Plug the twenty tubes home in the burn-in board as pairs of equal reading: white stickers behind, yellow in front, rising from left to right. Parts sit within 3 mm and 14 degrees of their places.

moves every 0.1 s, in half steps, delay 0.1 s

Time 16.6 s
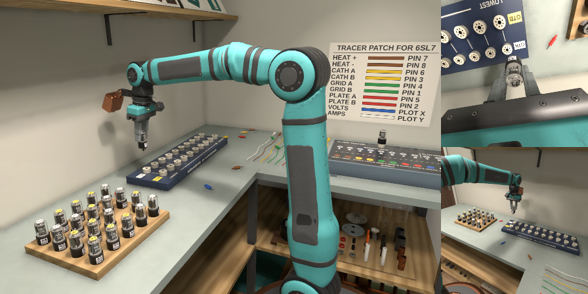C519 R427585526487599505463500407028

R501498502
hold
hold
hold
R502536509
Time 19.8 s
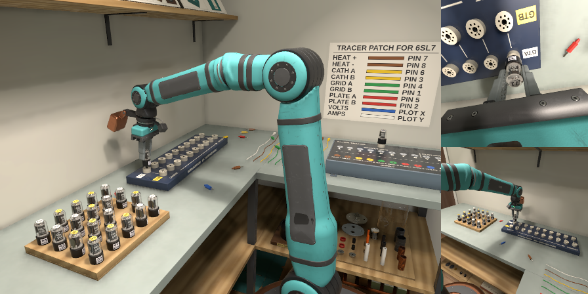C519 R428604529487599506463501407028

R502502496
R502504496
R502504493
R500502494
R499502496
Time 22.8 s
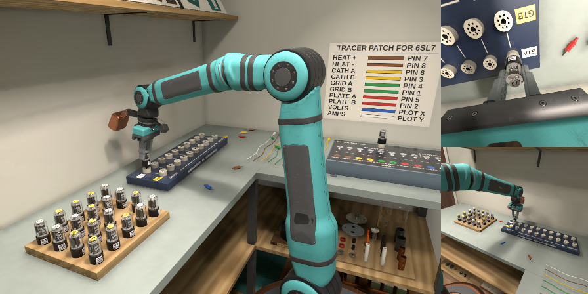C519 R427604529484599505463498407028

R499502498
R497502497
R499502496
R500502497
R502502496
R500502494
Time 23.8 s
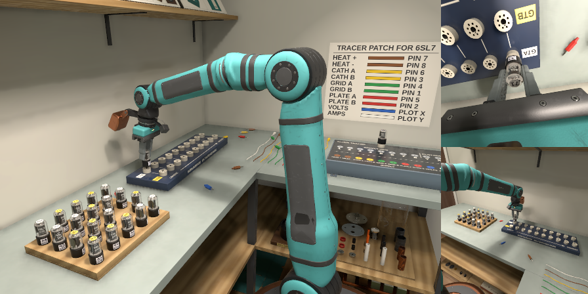C519 R428604529483598506463499407028

R498502489
R497502487
R496502490
R498502494494502502500
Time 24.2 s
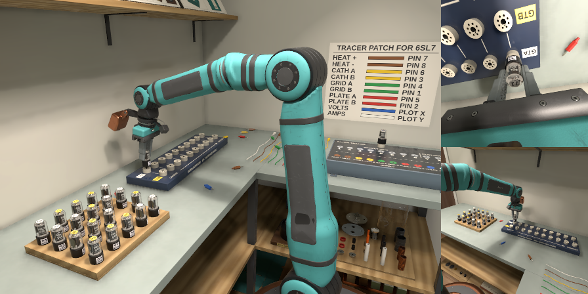C519 R427604529484598507463500407028

R502502499
R501502502
R503502503
R504502505
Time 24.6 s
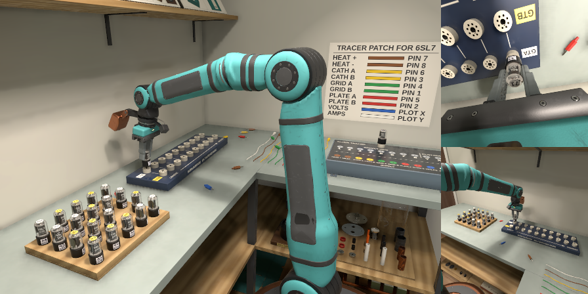C519 R428604529483598505463499407028

R505502503
R505502503
R503496497500500500500
R500498497500500500500
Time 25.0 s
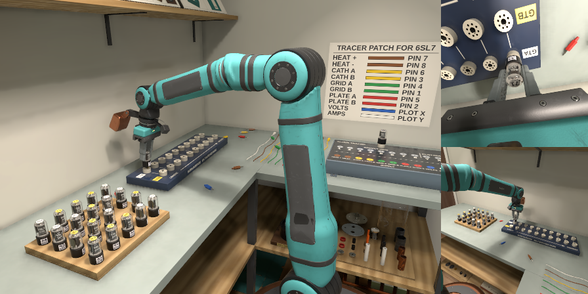C519 R428605530483598503463497407028

R499502496497500503500
R500506497495500504500
R502508496495500504500
R500510497497500503500
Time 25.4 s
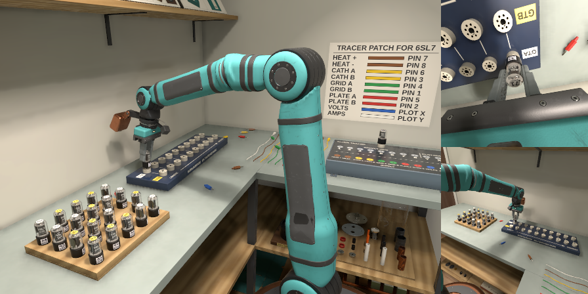C519 R428606530481598502463494407028

R499512496497500503500
R499512496
R500516497497500503500
hold
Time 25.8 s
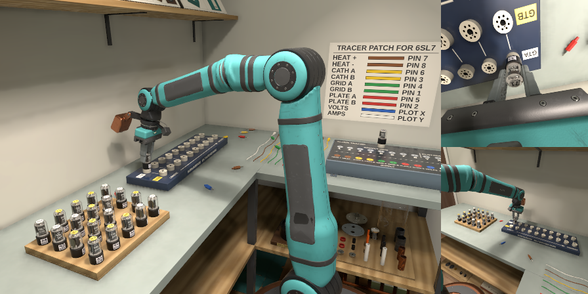C519 R428607530480598501463493408028

R500516497
R500518497497500500500
R500518497499500498500
R502520499499502498500
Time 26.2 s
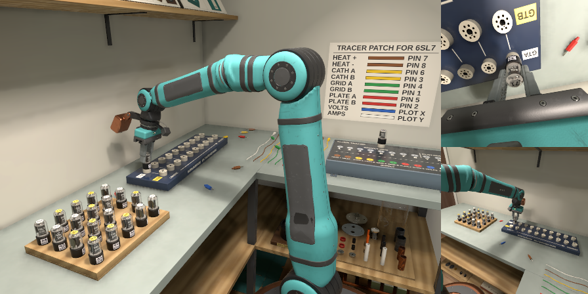C519 R428607530481598502462494408028

R502520499499502498500
R502498499500500500500
hold
hold
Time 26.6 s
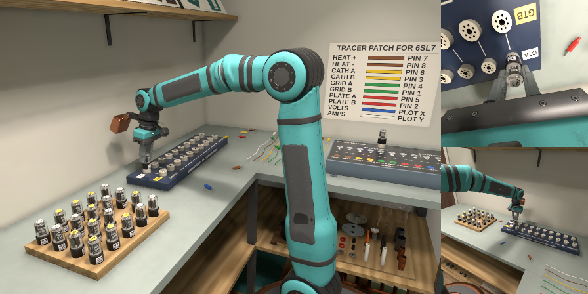C519 R427607530483598503462496408028

hold
hold
R502496499500500500500
hold
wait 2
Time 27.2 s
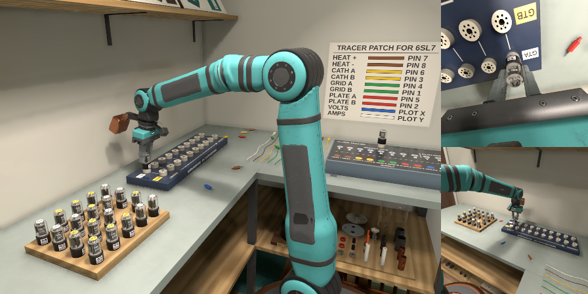C519 R427607530484599504462497408028

hold
R502496499498500501510
hold
hold
R503498497
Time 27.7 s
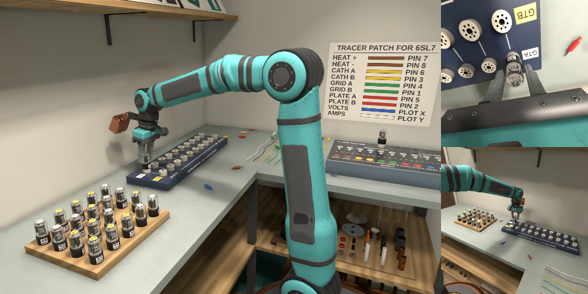C519 R427607530483599504462497408038

R503498497500500500504
hold
R503486497498500501500
R506466498
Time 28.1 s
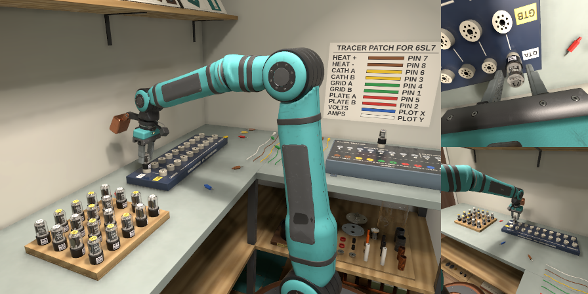C519 R427607530483599503462497408042

R511442498
R516424497500498503500
R505430475500500500500
R483456438
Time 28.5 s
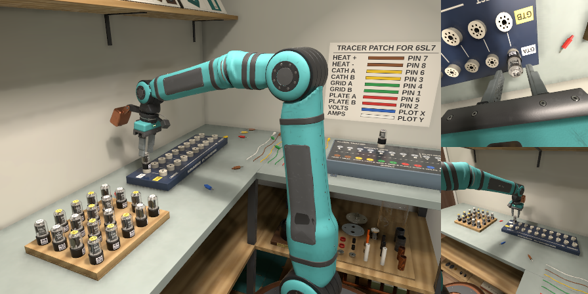C519 R429599530482598502462495408042

R461482407499502496500
R455496393498502494500
R456498392498502494500
R458498391498502494500
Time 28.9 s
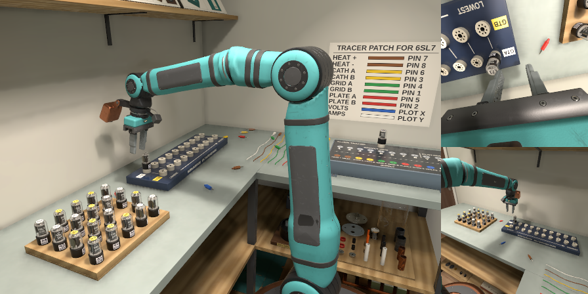C519 R423593515484599502461496408042

R458498391498502494500
R456498392
R455500393499502496500
R456498392498502494500
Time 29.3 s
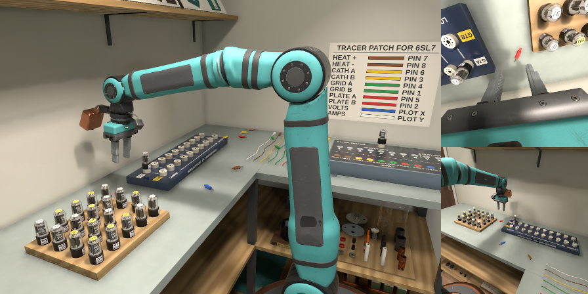C519 R415594495489599502459497409042

R456500392498502494500
R458500394496502495500
R456504395496502495500
R456510395498502494500
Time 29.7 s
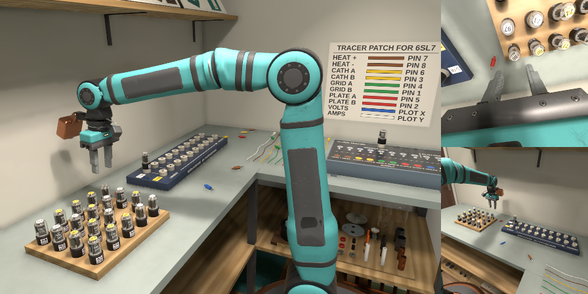C519 R406594475492600501458498409042

R456518395499502496500
R456520395499502496500
R456520395496502495500
R457520396496502495500
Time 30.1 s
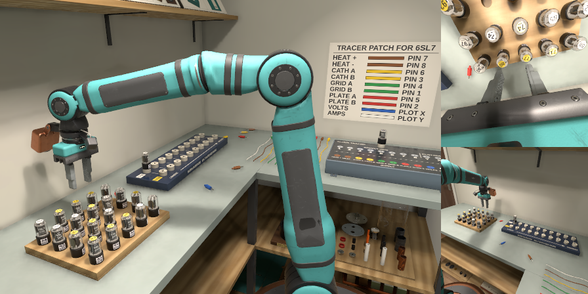C519 R398597455496600501457499410042

R465518414497502497500
R480510446499502498500
R492502478
hold
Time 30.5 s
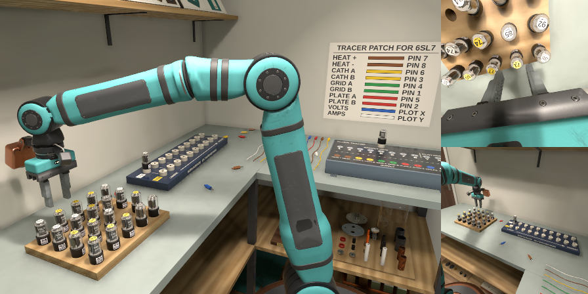C519 R391601438499600500455499410042

hold
hold
R503526500
R503554500500500497500
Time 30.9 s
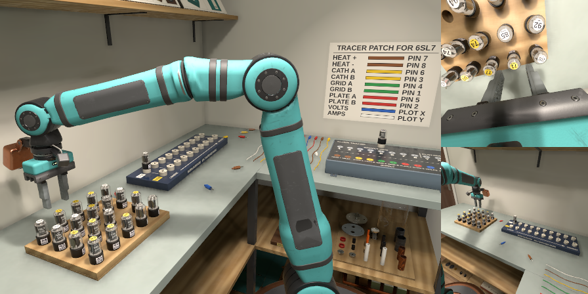C519 R390601438498600499455499411042

R503568500
R500556500
R503534500
R503518500
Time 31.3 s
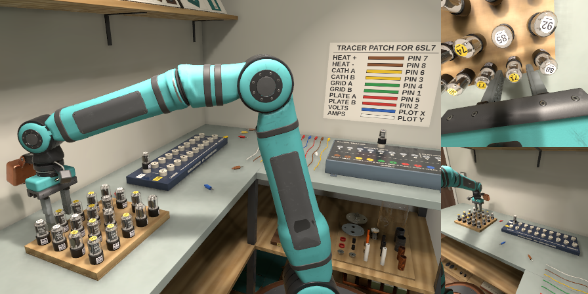C519 R390613437500600499455499411042

hold
hold
hold
R500498500500500500460
R500498500500500500460
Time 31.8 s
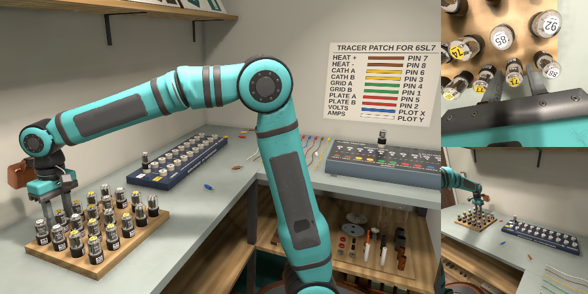C519 R390614438500600499455499411042

R503498500500500500466
R503498500
hold
hold
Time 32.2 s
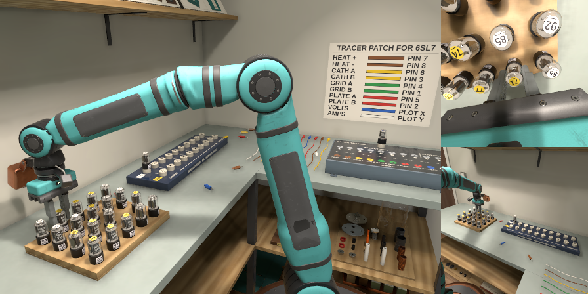C519 R390614438500600499455499411027

R500470500
R503440500
R503408500
R505394503
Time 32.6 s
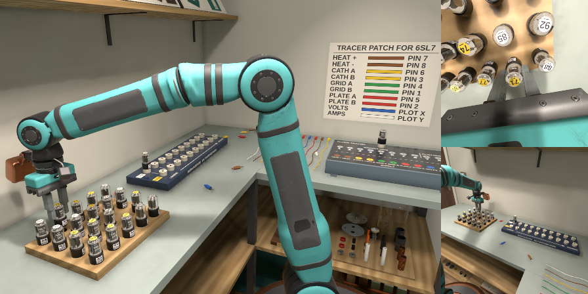C519 R390608438500600499455499411027

R516394521
R534408545
R551438570
R559468589
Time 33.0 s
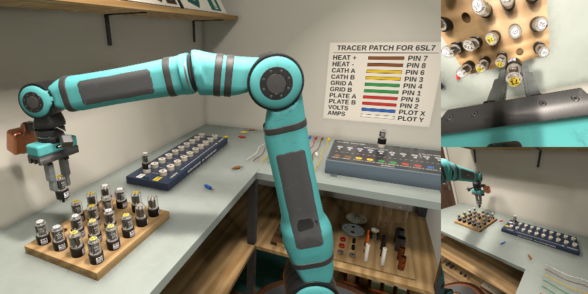C519 R394589443500600499455499411027

R563488596
R564496601
R564496601
R564498601
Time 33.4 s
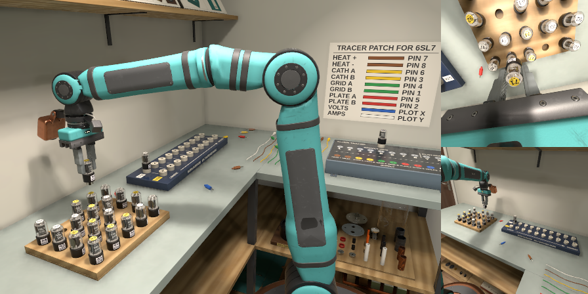C519 R406587461500600499455499411027

R566498599501502502500
R566500599
R566498599
R563498599502500499500
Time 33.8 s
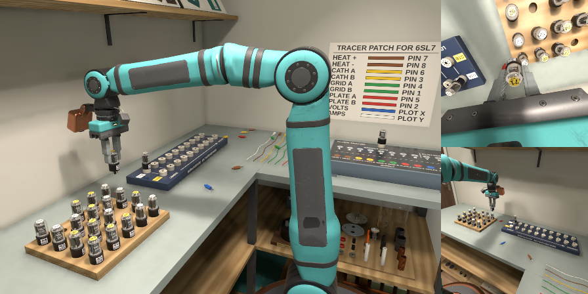C519 R418587480499600498454498411027

R563498599
R564498601
R566496599
R566498599
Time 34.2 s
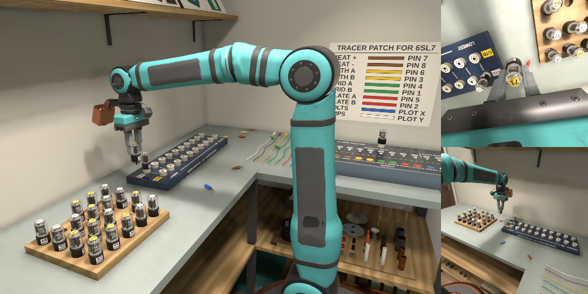C519 R430587500499600498454498411027

R564498598502502499500
R560498593
R545498567
R525498534
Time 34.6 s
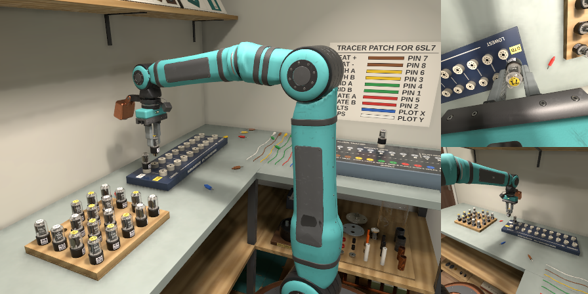C519 R441587518499600498453498412027

R509498511
hold
hold
hold
hold
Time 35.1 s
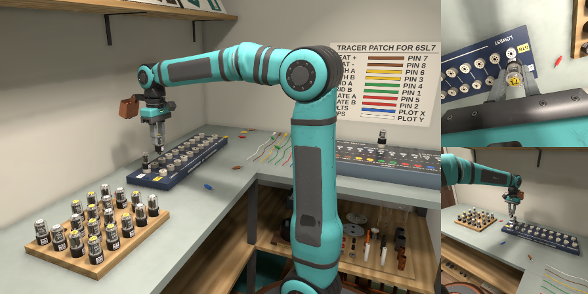C519 R443587521500600499454499411027

hold
R500496497
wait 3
R503528500
R505558503
R507576505
R505568503
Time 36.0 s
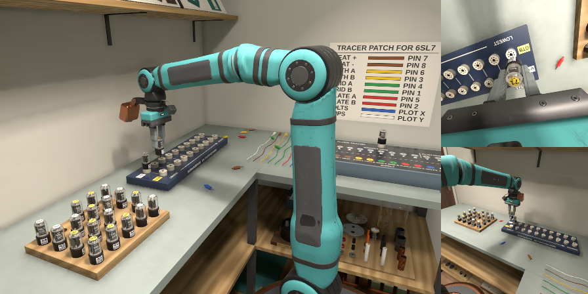C519 R443592521500600499454499411027

R504550502
R503534500
R504518502
R505510503
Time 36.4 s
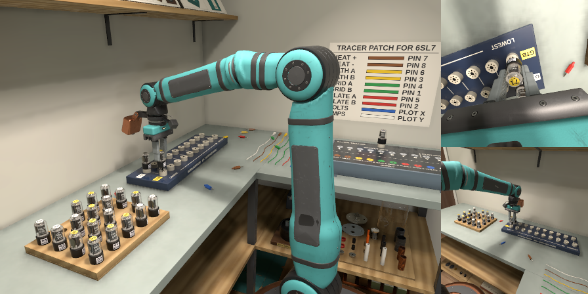C519 R444603522500600499454499411027

R505504503
hold
hold
hold
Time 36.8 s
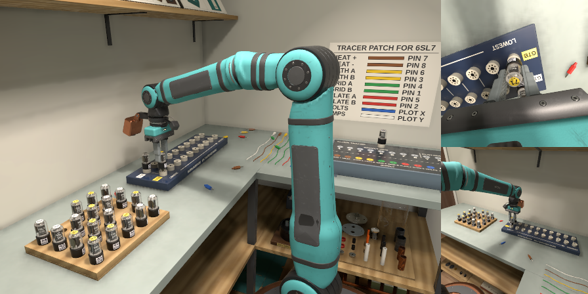C519 R444604523499600498454498411027

R502504496
R501504492
R499504490
R498504491
hold
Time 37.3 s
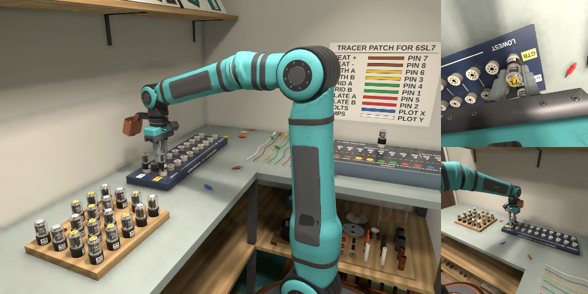C519 R444604522500600499454499411027

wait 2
R500506497
hold
R500504497
R502504499
R503502497
R502502496
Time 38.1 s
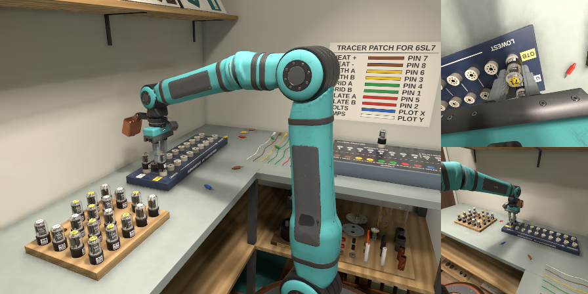C519 R444604522500600499454499411027

R500502494
R499504496
R499502498
R498502501
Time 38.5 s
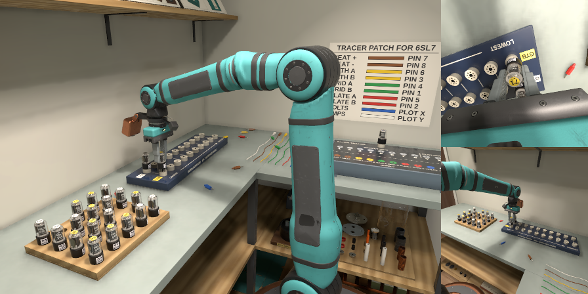C519 R444604521500600499454499411027

R500502503
R504502502
hold
R506504500
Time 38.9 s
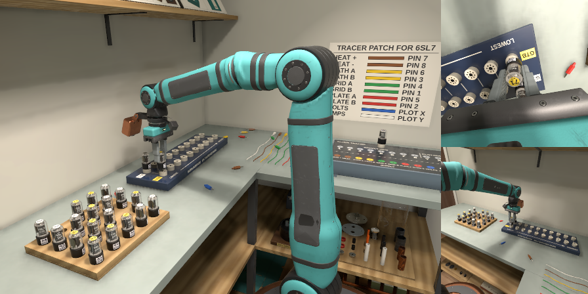C519 R444604522500600499454499411027

R507502499
R506502498
R505502496
R503504495
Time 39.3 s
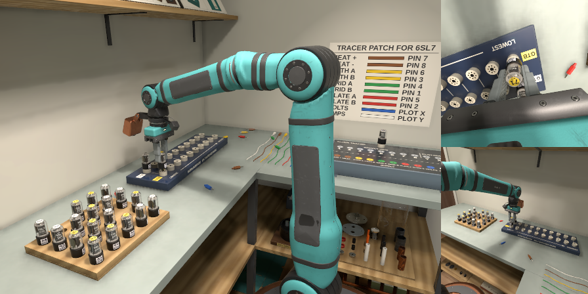C519 R444604522500600499454499411027

R502502493
R501502492
R499502493
R498502494
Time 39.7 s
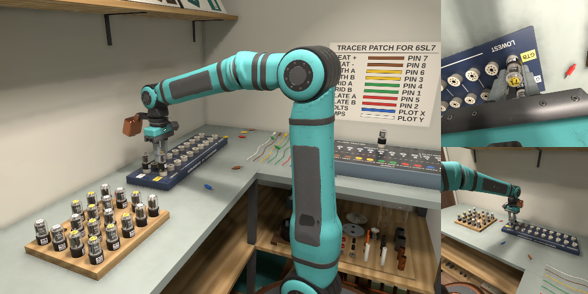C519 R444604521500600499454499411027

R497502497
R496502498
hold
R497502500
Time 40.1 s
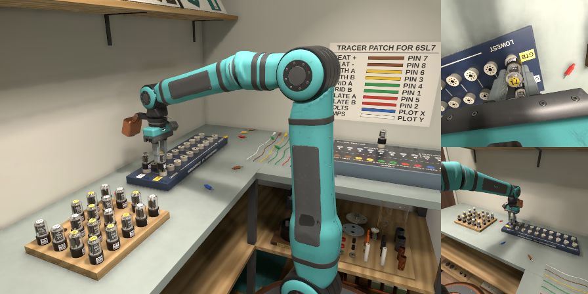C519 R444604521500600499454499411027

hold
R498502501
R501502502
R501502504
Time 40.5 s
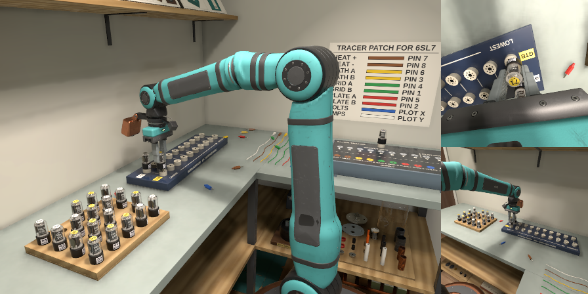C519 R443604521500600498454499411027

hold
R500502506
R501504507
R504502507
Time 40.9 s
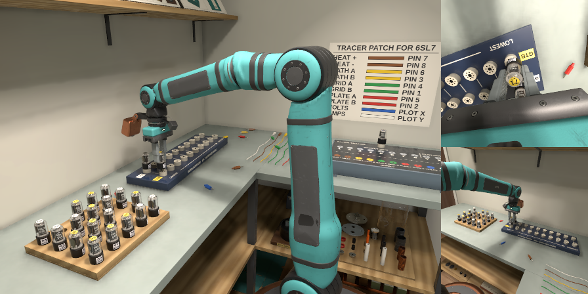C519 R443604521500600497454498411027

R505502509
R505502506
R503502497
R503502495
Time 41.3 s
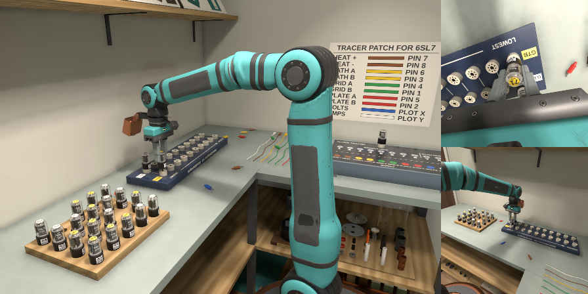C519 R444604523500600499454499411027

hold
R502502496
hold
R503504497
hold
R504502499
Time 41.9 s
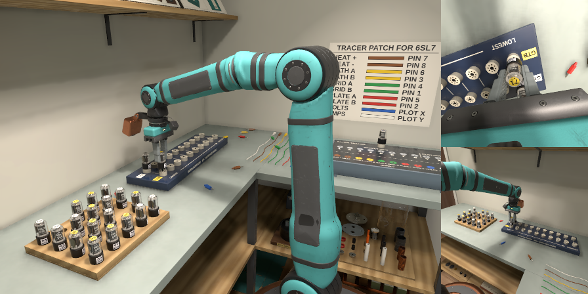C519 R444604523500600499454499411027

R506502498
R507502496
R507502496
hold
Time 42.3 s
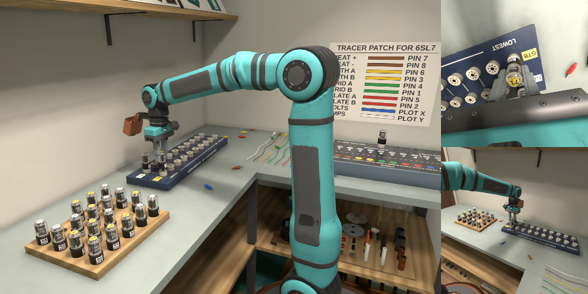C519 R444604522499600499454499411027

R503504497
R502502496
R503502495
R502502493
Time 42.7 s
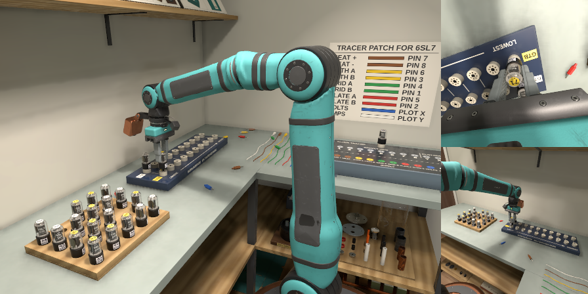C519 R445604522500600499454499411027

R502502493
R499502493
hold
R498502494
